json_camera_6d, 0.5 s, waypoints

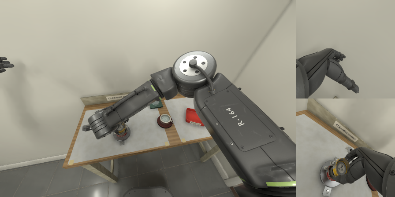R -145 139 498, 0 72 69, 7 -69 72, 52, tips 14 7 105, 17 72 105, 4 72 105, -11 66 102, -23 68 92. L -513 -130 357, 55 -40 74, 83 36 -42, 81, tips 13 10 103, 18 -89 104, 3 -90 105, -11 -90 102, -24 -88 86. Base. Camera 521, 0 -72 -69
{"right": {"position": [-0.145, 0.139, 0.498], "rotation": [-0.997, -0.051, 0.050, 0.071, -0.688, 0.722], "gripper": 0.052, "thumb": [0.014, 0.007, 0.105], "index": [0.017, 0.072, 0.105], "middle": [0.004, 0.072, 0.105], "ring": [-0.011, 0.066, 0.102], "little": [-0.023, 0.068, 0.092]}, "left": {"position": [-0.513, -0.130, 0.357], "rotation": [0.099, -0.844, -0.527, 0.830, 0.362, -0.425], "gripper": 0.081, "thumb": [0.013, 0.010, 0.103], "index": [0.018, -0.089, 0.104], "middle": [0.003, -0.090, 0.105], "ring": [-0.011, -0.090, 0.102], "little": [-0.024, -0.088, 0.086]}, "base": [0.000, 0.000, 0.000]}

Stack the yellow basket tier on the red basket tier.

{"right": {"position": [-0.144, 0.148, 0.506], "rotation": [-0.997, -0.051, 0.051, 0.072, -0.689, 0.722], "gripper": 0.037, "thumb": [0.013, 0.024, 0.103], "index": [0.017, 0.063, 0.105], "middle": [0.003, 0.066, 0.105], "ring": [-0.011, 0.066, 0.102], "little": [-0.023, 0.068, 0.092]}, "left": {"position": [-0.513, -0.130, 0.358], "rotation": [0.098, -0.844, -0.527, 0.830, 0.362, -0.425], "gripper": 0.081, "thumb": [0.013, 0.010, 0.103], "index": [0.018, -0.089, 0.104], "middle": [0.003, -0.089, 0.105], "ring": [-0.011, -0.090, 0.102], "little": [-0.024, -0.088, 0.086]}, "base": [0.000, 0.000, 0.000]}
